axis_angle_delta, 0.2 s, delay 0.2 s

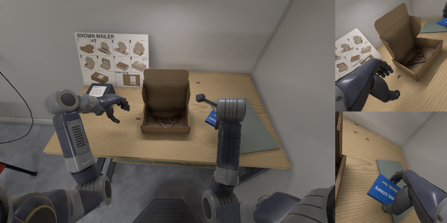R 457 -230 959, 0 -1 -100, 81 -58 1, 64, tips 15 9 124, 23 88 125, 6 88 125, -10 43 56, -22 42 51. L 480 199 976, 0 -23 -97, -90 43 -10, 53, tips 15 -13 125, 21 -81 126, 4 -81 125, -12 -81 122, -28 -84 109. Base. Head 0 52. Camera 108 0 1473, 61 0 -79, 0 -100 0

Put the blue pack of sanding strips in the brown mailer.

right position: 1.1 9.4 0.0; rotation: 0.01 0.01 1.00 16.4; gripper: 5.0; thumb: 0.1 2.1 -0.2; index: -0.1 -0.8 0.0; middle: 0.0 -0.9 -0.1; ring: 0.0 0.0 0.1; little: 0.1 -0.1 0.1
left position: 0.0 0.0 0.0; gripper: 5.3; thumb: 0.0 0.0 0.0; index: 0.0 0.0 0.0; middle: 0.0 0.0 0.0; ring: 0.0 0.0 0.0; little: 0.0 0.0 0.0
base: 0.0 0.0 0.0
